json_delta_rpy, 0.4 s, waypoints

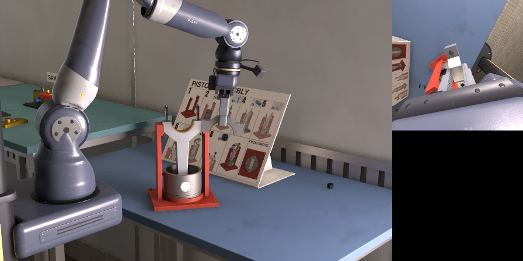R 431 -179 254, -11 1 -99, -79 -61 8, 25. Base. Camera -734 -1214 624, 69 68 -25, 70 -72 0

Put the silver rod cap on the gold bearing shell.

{"arm": {"position": {"x": -30.0, "y": 117.0, "z": 75.0}, "rotation": {"roll": -0.4, "pitch": -6.5, "yaw": 18.2}, "grip": 0.00}, "base": {"forward": 0.1, "left": -0.1, "turn_left": 0.0}}
